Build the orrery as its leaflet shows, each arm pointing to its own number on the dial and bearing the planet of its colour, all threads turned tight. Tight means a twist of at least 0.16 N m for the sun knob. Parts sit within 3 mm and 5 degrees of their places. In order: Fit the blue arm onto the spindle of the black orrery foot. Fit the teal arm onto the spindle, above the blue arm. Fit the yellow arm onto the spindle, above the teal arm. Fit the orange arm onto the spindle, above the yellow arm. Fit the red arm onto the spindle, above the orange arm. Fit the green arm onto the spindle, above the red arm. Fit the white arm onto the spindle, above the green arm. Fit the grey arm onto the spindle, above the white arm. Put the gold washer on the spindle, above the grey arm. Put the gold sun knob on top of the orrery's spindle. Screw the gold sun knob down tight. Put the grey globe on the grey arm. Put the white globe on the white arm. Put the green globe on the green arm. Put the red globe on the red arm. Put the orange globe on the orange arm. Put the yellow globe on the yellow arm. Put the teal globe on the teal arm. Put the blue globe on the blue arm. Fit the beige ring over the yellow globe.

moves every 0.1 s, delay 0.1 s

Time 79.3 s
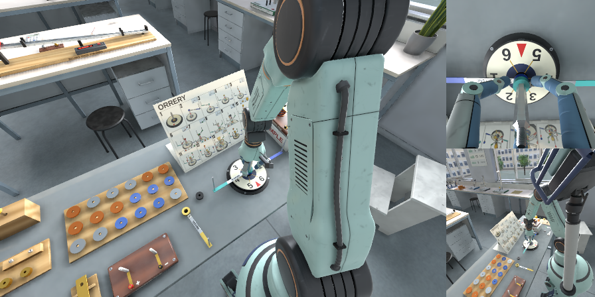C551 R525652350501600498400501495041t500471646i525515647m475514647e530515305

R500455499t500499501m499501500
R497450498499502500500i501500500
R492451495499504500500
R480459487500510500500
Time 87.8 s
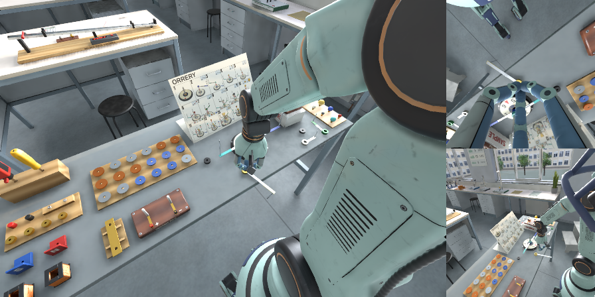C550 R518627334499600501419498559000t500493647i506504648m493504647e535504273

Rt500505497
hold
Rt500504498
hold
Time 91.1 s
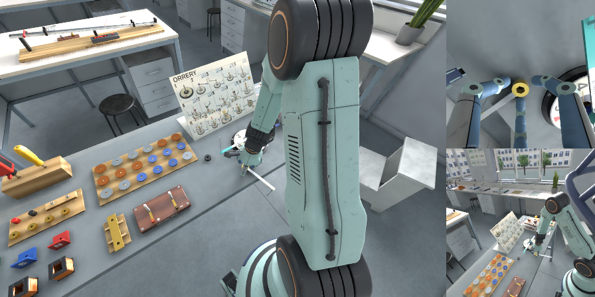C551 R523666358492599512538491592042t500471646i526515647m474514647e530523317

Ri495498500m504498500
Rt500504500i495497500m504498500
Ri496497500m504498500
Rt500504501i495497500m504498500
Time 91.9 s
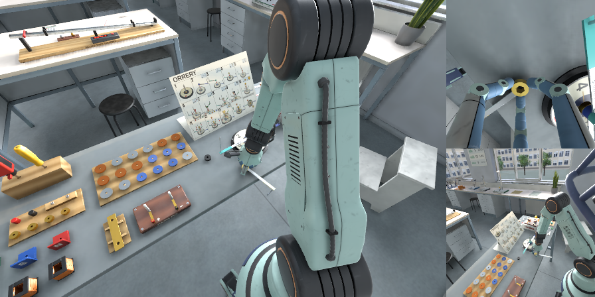C551 R523666358492599512538492592027t500478647i518511648m481511647e530523317

Rt500518490i475485484m525485484
Rm524486485
R499497500i477487486
R499491500m523487486
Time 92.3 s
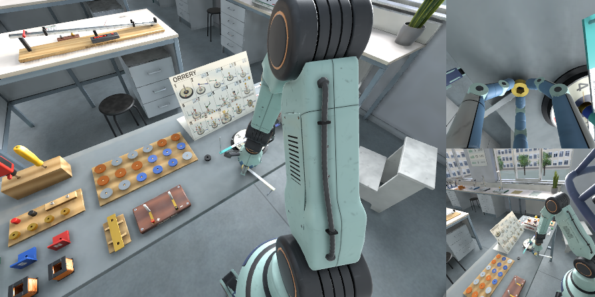C551 R523666358492599513538491592023t500480646i516509646m482510646e530523317

R500483500t500515493i480488488m521489488
R501475500t500511495i484491491m517491491
R501467499
R501461499
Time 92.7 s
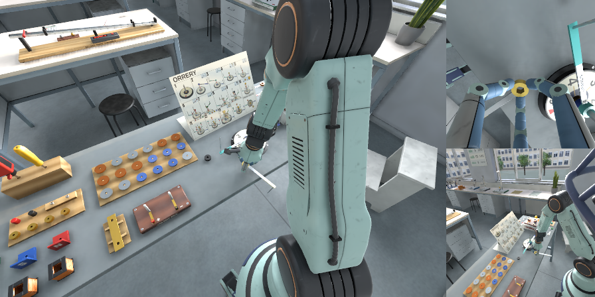C551 R523657358492599513538491592024t500479646i516509646m482510646e531517307

R501460500t500513494i483490490m518490490
R500459500t500515493i481489489m520489489
R500463500t500517492i478487487m523488487
R500471500i477487486m524487486
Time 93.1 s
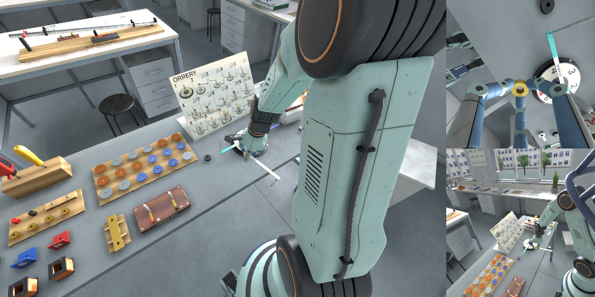C551 R523639358492599513538491592023t500479646i516509646m482510646e533509293

R500481500
R500492501t500515493i480489489m520489489
Rt500512494i484491491m516491491
R500500500
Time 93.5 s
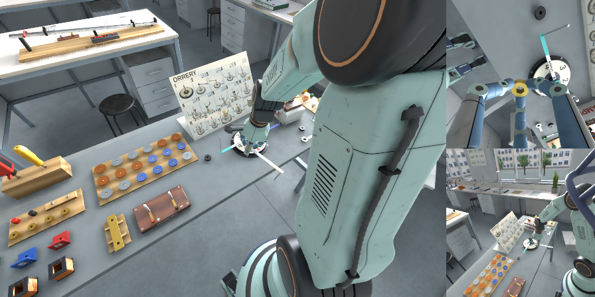C551 R523632358492599513537491592023t500479646i516509646m482510646e533508289

hold
R497498498498498497500
R493496497496493493500
R488497495494487490500
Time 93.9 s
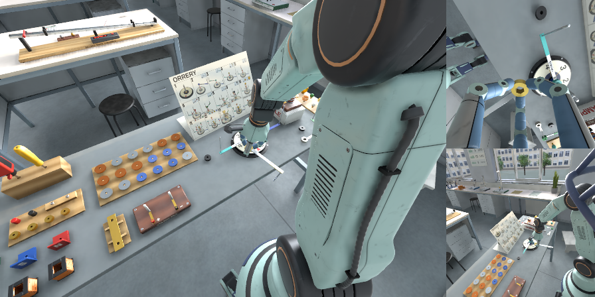C551 R522632358494599511535492593024t500479646i516509646m482510646e532508289

R485500493492483487500
R483503493491482486500
R483505493490482487500
R483507492488481487500
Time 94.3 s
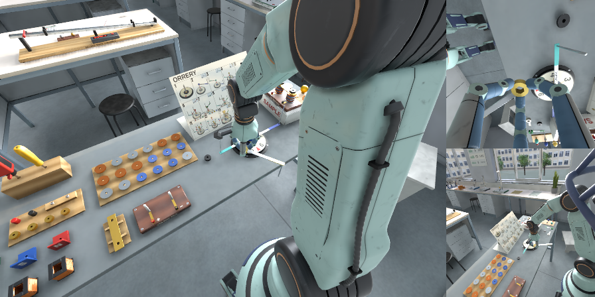C551 R517632355510600501512498599024t500479646i516509646m482510646e528510293

R483508492487481487500
R482509492486482489500
R482509492484482489500
R483510492484483490500
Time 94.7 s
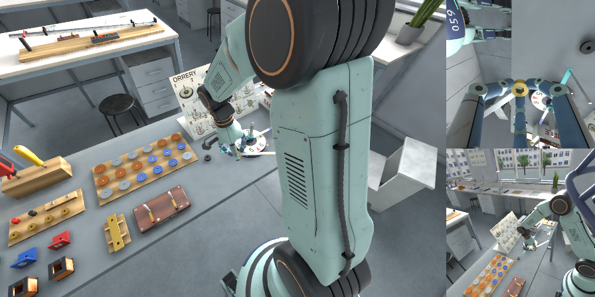C551 R510635351529595488485517597024t500479646i516509646m482510646e519516301

R483511492484483491500
R483511491482483491500
R483511492482484492500
R483512492481485492500
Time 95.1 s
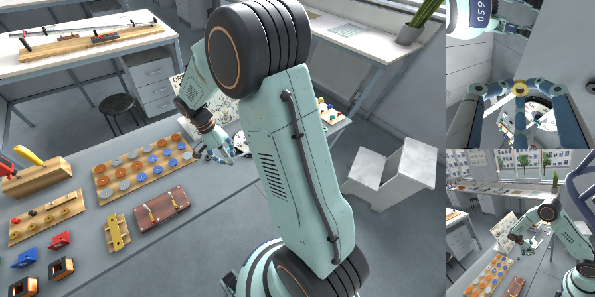C551 R503639347548584475465545582024t500479646i516509646m482510646e508525310

R483513492480486493500
R483514492480487493500
R483514492479487493500
R483516491478488494500
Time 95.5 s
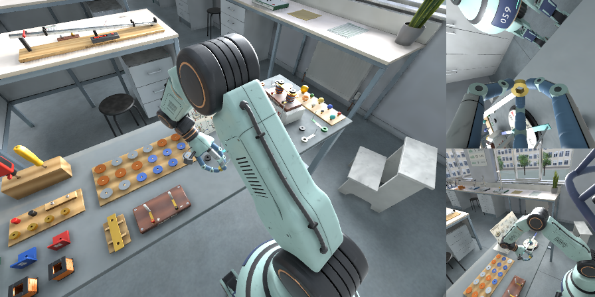C551 R496644343563569464455570556024t500479646i516509646m482510646e496539318

R484518491478489495500t500513494m518491490
R486518492480491496500t500515493i481489489m520490488
R489517494484494497500t500517492i479488487m523488487
R494514496490497498500i478488487m522488487
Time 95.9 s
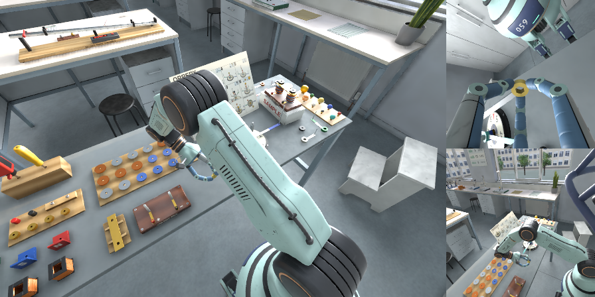C551 R489651339574551457454586523023t500479646i517509646m483510646e485556322

R498506499496499499500t500518491i477488486m523487486
hold
hold
R500510500t500516492i479488487m521488487
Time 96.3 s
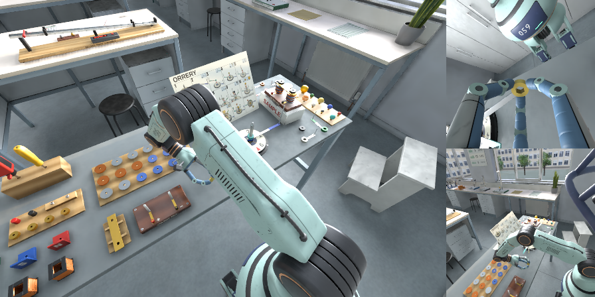C551 R487654338577545454456589513023t500479645i516509646m483510646e482563324

R500519500t500513495i483491491m517490491
R500521500t500508497i488494494m512493494
R500517500i489494495m511494495
R500513500t500508497i489495495m511495495
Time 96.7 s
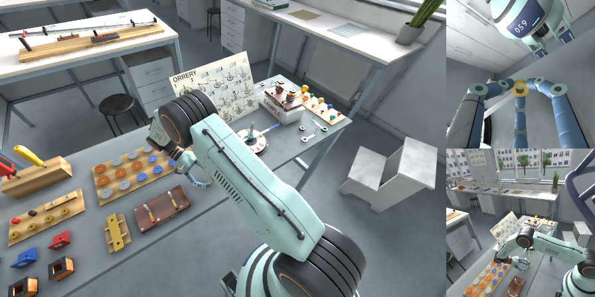C551 R488660338577545454456589513024t500479646i517509646m483510646e481568325

R500508500t500506498i492496497m508496497
Rt500502499i497499499m503498499
R500501500t500499500i501500500m499500500
Rt500497500i502501500m497501500
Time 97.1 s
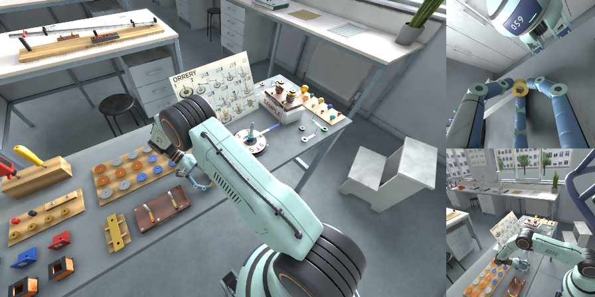C551 R488664338577545454456589513025t500478646i517509647m482510646e480571326

Rt500495500i504502500m496503500
Rm496503500
Rt500498500i502502499
Rt500501500m496504501
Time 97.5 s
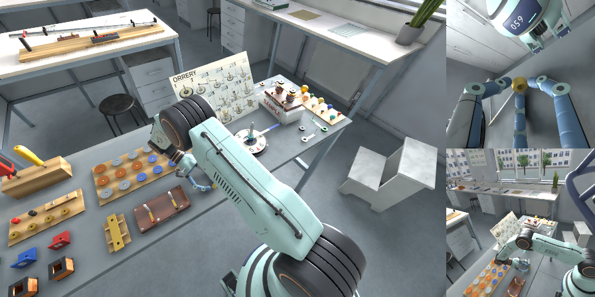C551 R487664338577545454456589513032t500474646i521511647m480510646e480570326

Rm496504501
Rm496505501
hold
R497501502m496505501
R494500504m496506501
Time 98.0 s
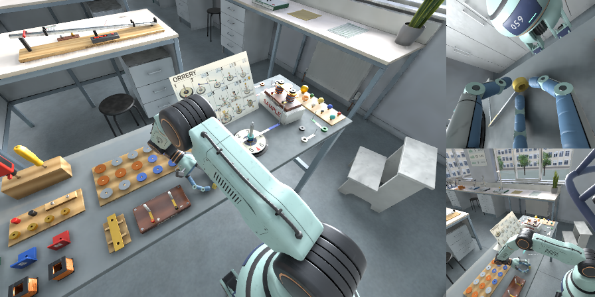C551 R487664338577545454456589513033t500474646i522512646m479510646e480571326

R492499505m496506501
R491497506m497506501
R491494505
R492491504
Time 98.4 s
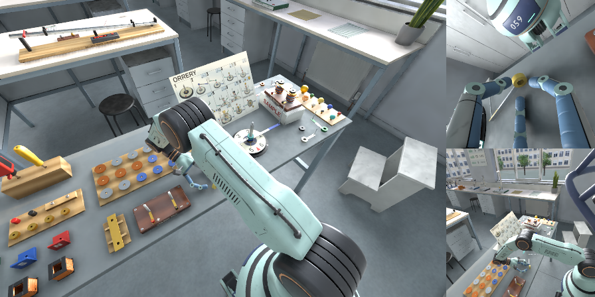C551 R484663340577545454455589513037t500474646i522512646m475515646e479573326

R492490505t500499500i502501501m501499500
R491489505m501498500
R490489506t500498500
R490491506i501501500m501498500
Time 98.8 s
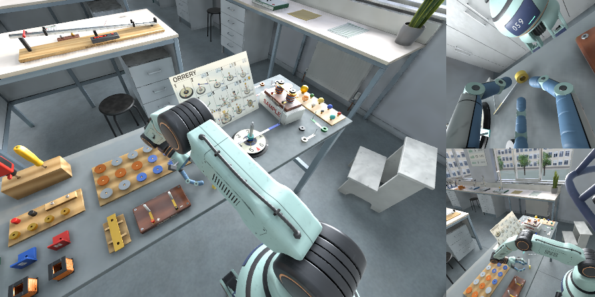C551 R480659342577545454455589513038t500474646i523513647m476515647e479573325

R494495504
hold
hold
R502493498504500505500t500498500i502501500m498501500
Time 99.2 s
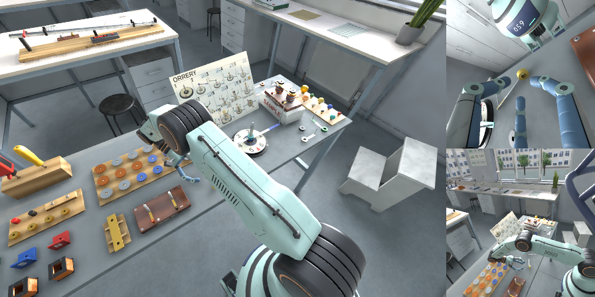C551 R478657344577545454455589513039t500472646i524513647m476514647e479573325

R504487497508500511500
R507485496514501520500
R510488494518502528500
R511491493521502533500
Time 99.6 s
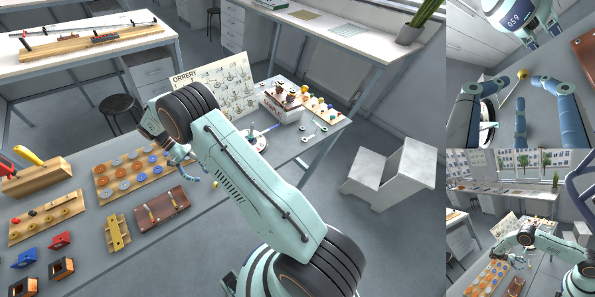C551 R480653343567562460442578523042t500471646i525514647m475514647e484556321

R512495492522503535500
R512497492521503534500
R510498493519503531500
R507500495514502524500
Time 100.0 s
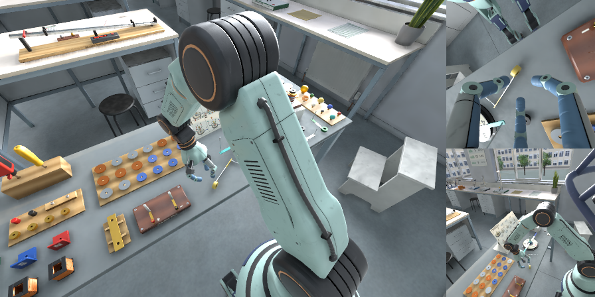C551 R483652340526595485416530545043t500470646i526514647m474515647e504525307

R505501497509501516500
R502500499505501508500
hold
R500500500500500501500
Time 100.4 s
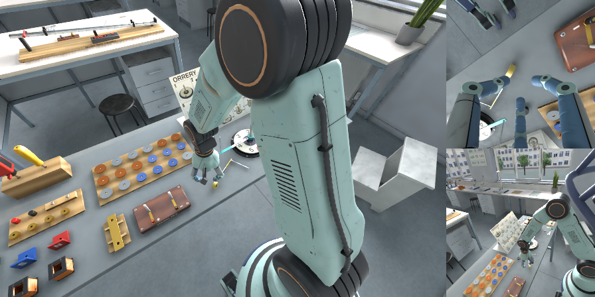C551 R485651339501600500413500550043t500470646i526514647m474515647e513516300

R500501500
hold
R500502500
R499507501
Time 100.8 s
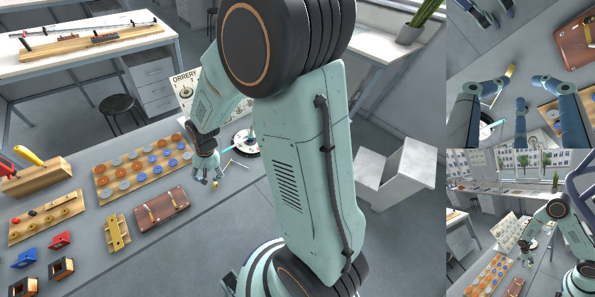C551 R485652339500600500413499550043t500470646i526514647m474515647e514516300

R498513501
R498514501
R499512500
R500508500
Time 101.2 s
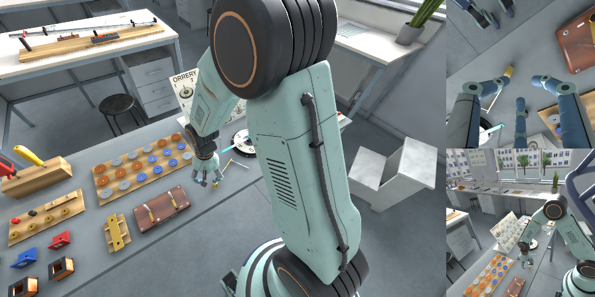C551 R484657340500600500413500550043t500470646i526514647m474515647e511519303

R500506500
R498504502
R496502502
R495501502
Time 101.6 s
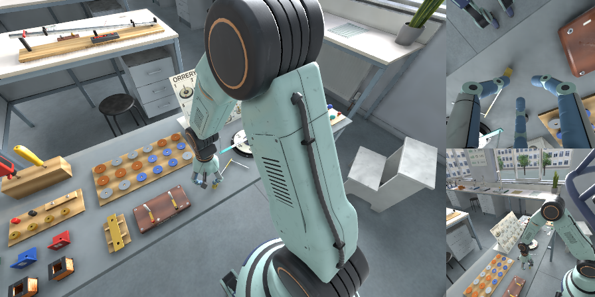C551 R484659340500600500413500550043t500471646i526514647m474515647e510521305

R495502503
R495502503t500500501
R495502503t500499501
R495502503
